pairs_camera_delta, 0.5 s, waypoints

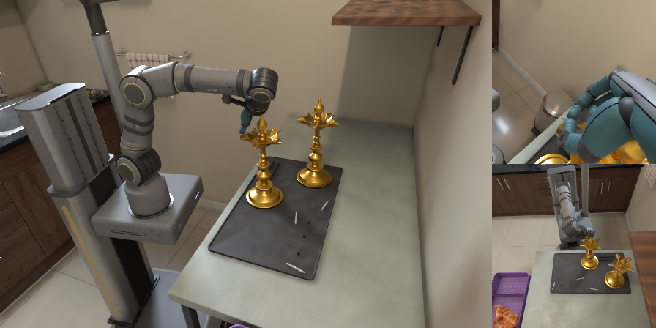R -12 -95 909, -28 80 54, 11 -53 84, 0, tips 15 31 90, 16 45 92, 6 38 53. Base. Camera 660, -6 -84 -54

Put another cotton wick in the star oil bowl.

position x=+2 y=+13 z=+5 rotation rx=-0.1 ry=-0.1 rz=-0.8 thumb thumb_x=+1 thumb_y=+5 thumb_z=-3 index index_x=+1 index_y=-4 index_z=-2 middle middle_x=+0 middle_y=+0 middle_z=+0 | base forward=+0 left=+0 turn_left=+0.0
